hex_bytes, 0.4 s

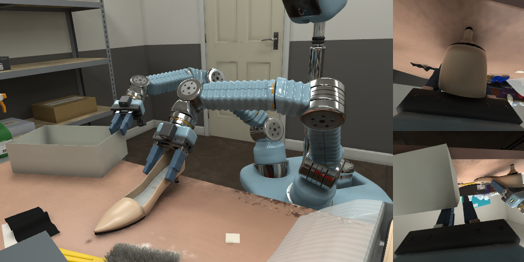R -254 272 851, -17 40 -90, 98 1 -18, 24. L -104 316 631, -39 69 -61, 84 0 -54, 57. Camera 370, -2 32 95, 100 5 0

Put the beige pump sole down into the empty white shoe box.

7548076C0800800800BF77BB7FF7BE800800800805
